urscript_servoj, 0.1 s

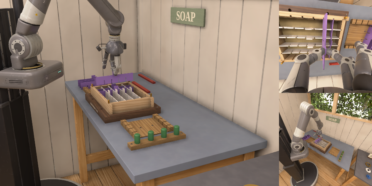R joints 1 21 41 122 -23 50 -94, 397 284 185, -7 10 -99, -59 80 12, 0, tips 0 -12 175, 30 99 175, 0 9 177, -30 94 177. Torso joints 799. Base. Camera 886 -1234 575, -21 93 -31, 98 22 -2
servoj([0.0091, 0.3631, 0.7164, 2.1213, -0.3933, 0.8645, -1.6376])
rq_move(255)
set_thumb([0.000, -0.012, 0.175])
set_index([0.030, 0.099, 0.175])
set_middle([0.000, 0.009, 0.177])
set_ring([-0.030, 0.094, 0.177])
set_torso([0.799])
set_base([0.000, 0.000, 0.0000])

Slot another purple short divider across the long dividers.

servoj([0.0428, 0.4011, 0.6823, 2.1178, -0.4211, 0.8385, -1.6729])
set_thumb([0.000, 0.000, 0.170])
set_middle([0.000, -0.010, 0.168])
set_base([0.000, 0.000, -0.0002])
